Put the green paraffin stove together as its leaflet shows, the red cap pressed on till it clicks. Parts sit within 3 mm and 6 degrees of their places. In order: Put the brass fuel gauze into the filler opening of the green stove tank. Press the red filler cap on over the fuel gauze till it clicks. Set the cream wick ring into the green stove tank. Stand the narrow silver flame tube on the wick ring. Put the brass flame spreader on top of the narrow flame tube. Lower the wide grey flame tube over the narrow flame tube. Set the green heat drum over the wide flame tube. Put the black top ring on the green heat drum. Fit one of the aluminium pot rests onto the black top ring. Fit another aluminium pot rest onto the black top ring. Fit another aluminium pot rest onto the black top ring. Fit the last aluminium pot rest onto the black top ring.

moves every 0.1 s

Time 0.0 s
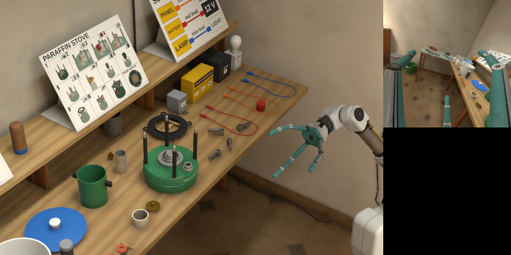C537 R586802615432507427429516568175t500404700i583548700m417548700e706852649

R500499498
B502499503
B507495511
B514490523
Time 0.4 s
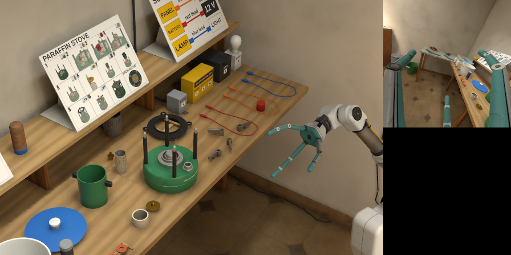C537 R584802615433507426427516567175t500404700i583548700m417548700e705852651

B521484534
B528480545
B534476554
B539473562
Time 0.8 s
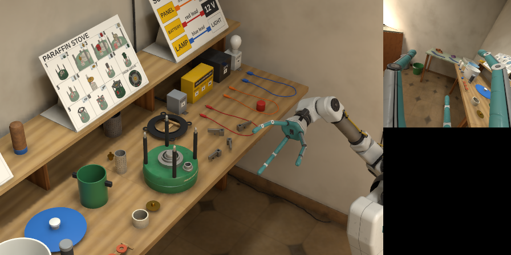C537 R575802620443507418420516558175t500404700i583548700m417548700e689852670

B544471569
R499499498 B547470575
B549468578
B550467579
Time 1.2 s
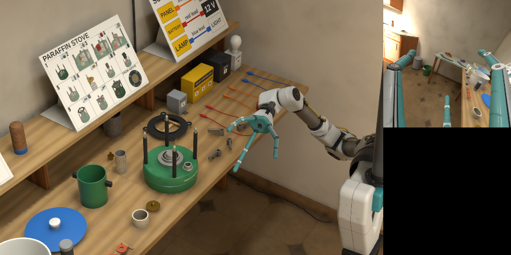C537 R553802625465506407408516536175t500404700i583548700m417548700e656852698

B551467579
B550468577
B547470574
B543472569
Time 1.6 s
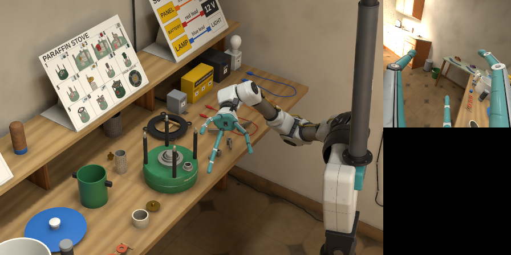C537 R533802624487506401402516514175t500404700i583548700m417548700e616852719

B538474561
B533477553
B527481544
B520486533
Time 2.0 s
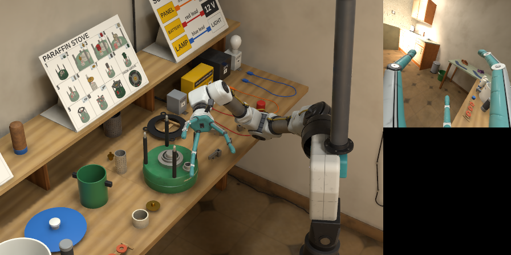C537 R520802621502506400401516500175t500404700i583548700m417548700e585852728

B513491521
B506496510
hold
hold
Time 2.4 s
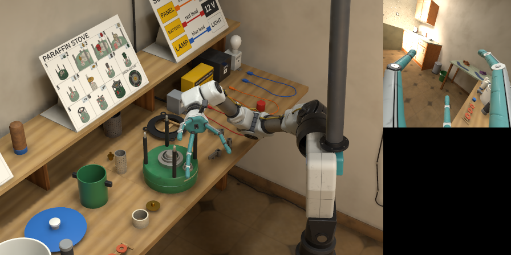C537 R517802620504507400401516497175t500404700i583548700m417548700e577852729

hold
hold
hold
hold
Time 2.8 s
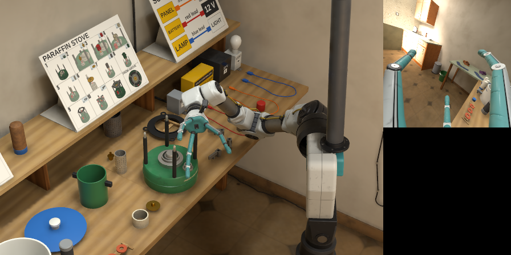C537 R518802620504507400401516497175t500404700i583548700m417548700e577852729

hold
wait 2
R497497498500501501500
R490495497499503504500e497497501
R479490496499506508500e494494501
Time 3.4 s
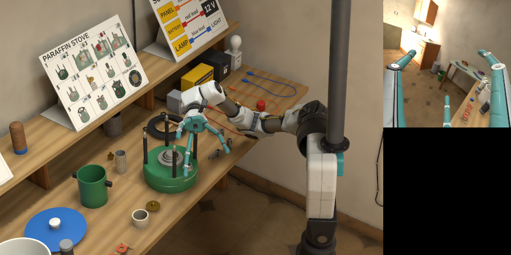C537 R515801619502506400401514499175t500404700i583548700m417548700e577852729

R468486495498509512500e490490501
R458480495498512517500e487487501
R448475496498515521500e484483501
R440468498499519526500e481479502
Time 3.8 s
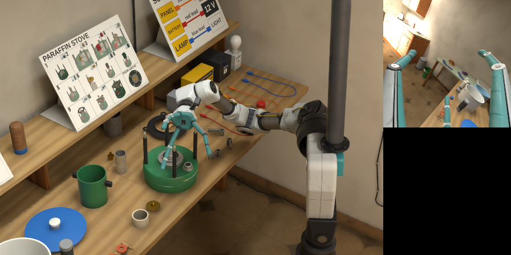C537 R501796618489503401401497511175t500404700i583548700m417548700e572847729

R435461500500521531500e479475502
R433454502501523537500e478471503
R433447505503524542500e478467503
R436440507506525547500e479463503
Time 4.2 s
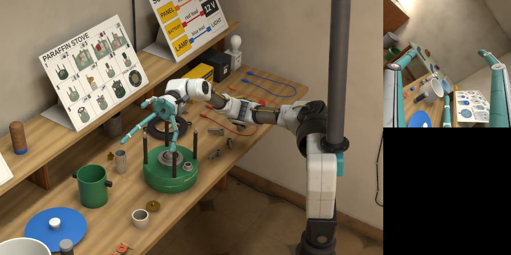C537 R476780620465494406416457534175t500404700i583548700m417548700e563837729

R442435508509526551500e480459503
R451431508512526554500e481455504
R463429507516526557500e484453505
R474428505520526560500e487451505
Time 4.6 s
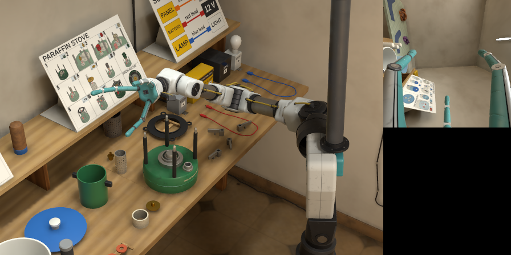C537 R456756623447477418471414542175t500404700i583548700m417548700e556821730

R487430501523524562500e490449504
R499435496526523563500e493449504
R508443492528521563500e497449503
R515453487531519562500
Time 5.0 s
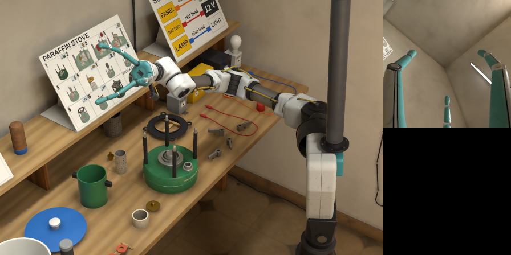C537 R454730623451460423558419506175t500404700i583548700m417548700e552803731

R520464485532517561500
R522476484533516559500e508451504
R522489484534513556500
R521498487534511552500
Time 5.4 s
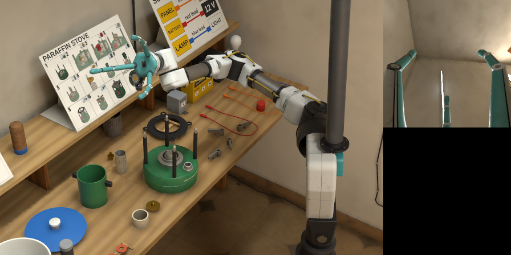C537 R462722618464462415593481469175t500404700i583548700m417548700e554786732

R519506490533509548500e514460503
R516513494532507544500e514463503
R514517498530504539500e515465502
R512519501527503534500e514470501
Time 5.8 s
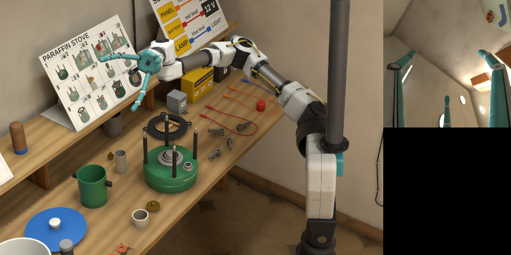C537 R467727616472477407586537465175t500404700i583548700m417548700e559772733

R509519503524501528500e514475502
R507517505521501523500e510480500
R505514506517500518500e508485500
R504511505513500513500e507490501
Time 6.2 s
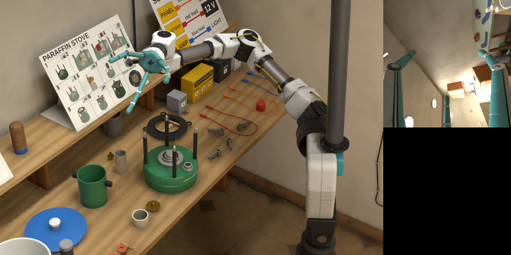C537 R470736618475495403567571479175t500404700i583548700m417548700e563765733

R503507503508500508500e504493500
hold
hold
R501499498501500500500
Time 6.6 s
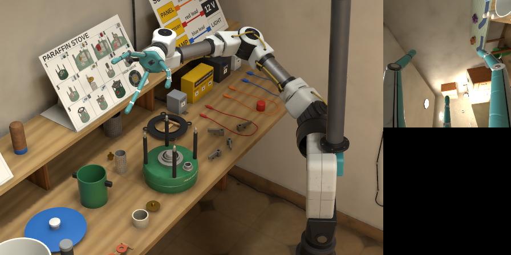C537 R470737619475499403564575483175t500404700i583548700m417548700e564763733

hold
hold
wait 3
R502498497
hold
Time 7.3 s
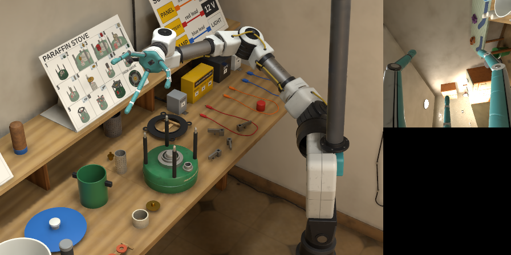C537 R470737618475499403564575483175t500404700i583548700m417548700e564762733

R502498497
hold
hold
R501507505502500501500t500502501i498499501m502499501
R500515513505500501500t500509503i488493504m512493504
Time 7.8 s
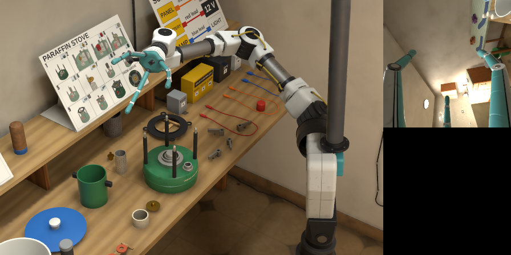C537 R470738618475500403564575483175t500404700i583548700m417548700e564762733

R498527524510501502500t500504500i496498500m504498500
R497534531514501503500t500504498
R497541536518502504500t500500498i502501497m498501497
R497543538521502504500t500504500i496498499m504498499e514492506
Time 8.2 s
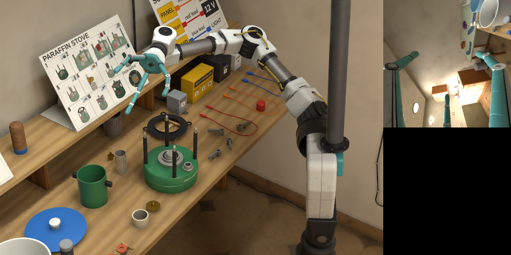C537 R469750629473513404561579494166t500411699i578545700m422545700e568762736

R497542538523501504500t500505500i492495499m508495499e513489503
R497540535524500504500t500507500i495497500m505497500e510486499
R497539533525500504500t500510500i496498500m504497500e507486497
R497537531525500504500t500511500i493496500m507496500
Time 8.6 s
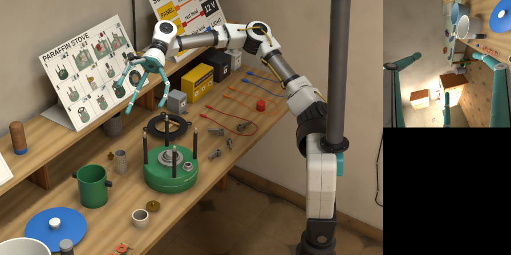C537 R467767642471536411556581515149t500420700i570541699m430541699e572758737

R498535529525500504500i494497500m506497500e503493498
R498534528524499504500t500511501i484491502m516491502
R497534527524499504500t500501500i498499500m502499500
R497533526525498504500t500504500i497498500m503498500e497497496
